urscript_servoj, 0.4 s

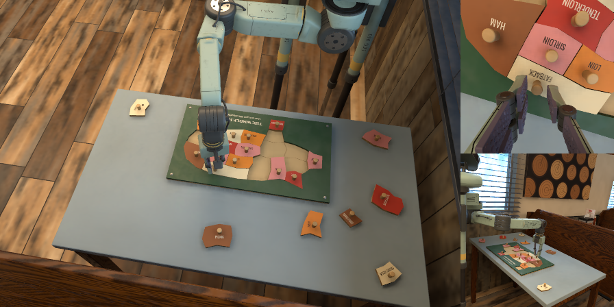R joints 89 96 -96 102 -85 83 -8, 623 -316 53, 0 0 -100, -34 94 0, 24. Torso joints 606. Base. Camera 1175 -182 1069, -51 -8 -86, -16 99 0
servoj([1.5582, 1.6766, -1.6690, 1.7824, -1.4875, 1.4538, -0.1317])
rq_move(203)
set_torso([0.606])
set_base([0.000, 0.000, 0.0000])

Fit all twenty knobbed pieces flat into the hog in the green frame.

servoj([1.4037, 1.6965, -1.6465, 1.6316, -1.4491, 1.4894, -0.1233])
rq_move(195)
